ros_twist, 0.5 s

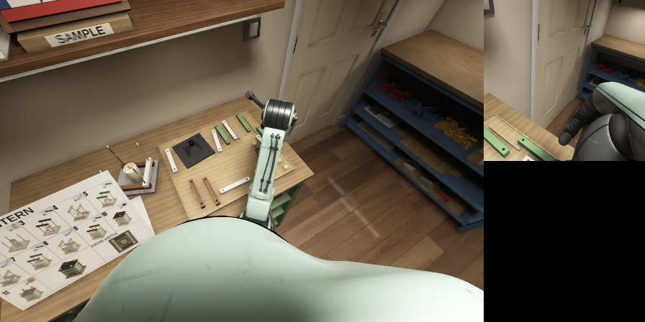R 579 -296 223, 39 18 -90, 41 -91 -1, 12, tips 19 34 149, 21 78 150, 8 52 90, -14 48 80. Base. Camera 97 -23 781, 52 -18 -83, -33 -95 0

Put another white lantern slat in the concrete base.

twist: {linear: {x: -0.017, y: -0.071, z: 0.000}, angular: {x: -0.01, y: 0.00, z: -0.35}}
gripper: {position: 0.011}
thumb: {thumb_x: 0.000, thumb_y: 0.000, thumb_z: 0.000}
index: {index_x: 0.000, index_y: 0.000, index_z: 0.000}
middle: {middle_x: 0.000, middle_y: 0.000, middle_z: 0.000}
ring: {ring_x: 0.000, ring_y: 0.000, ring_z: 0.000}
cmd_vel: {linear: {x: 0.000, y: 0.000}, angular: {z: 0.000}}
